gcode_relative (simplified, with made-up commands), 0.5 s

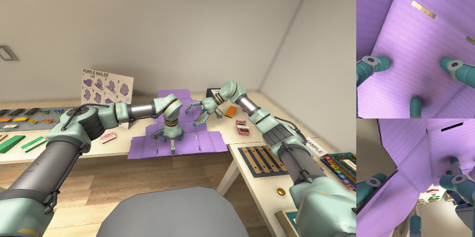R 604 -153 90, 4 73 -68, -70 51 50, 76, tips 0 -50 147, 38 22 147, -38 22 146. L 496 -30 18, 3 0 -100, 53 85 2, 74, tips 0 45 146, 39 -23 147, -39 -22 146. Base. Head -7 40. Camera 108 -12 514, 76 -9 -65, -12 -99 0

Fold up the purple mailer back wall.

T1 G91 G1 X-30.0 Y-0.9 Z0.1 A1.7 B-15.6 C12.5 S60.5
T1 M100 (thumb) 0.0 4.9 -0.7
T2 G91 G1 X0.0 Y0.2 Z0.3 A0.0 B0.0 C0.0 S76.8
T2 M100 (middle) -1.0 0.3 1.2
